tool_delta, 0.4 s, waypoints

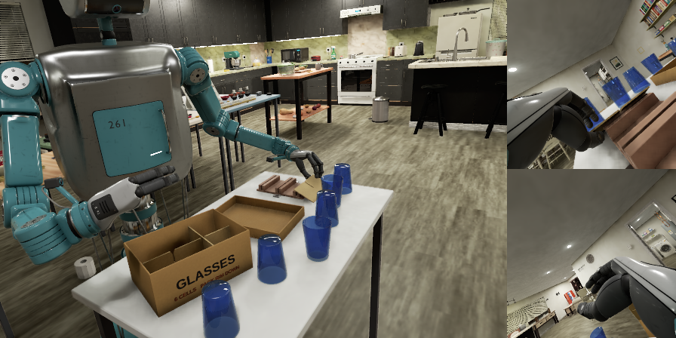R -190 216 607, 61 0 79, 72 -42 -56, 30, tips 15 25 125, 21 69 125, 4 69 125. L 185 462 1168, 32 73 -60, -53 66 53, 19, tips 15 -29 124, 21 -63 125, 4 -62 125. Base. Camera 498, -3 33 94, 100 8 0

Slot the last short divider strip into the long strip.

R500500500t500501499i500500500m500500501 L500502501500500500490t500496500i500505500m500508500 B500500500
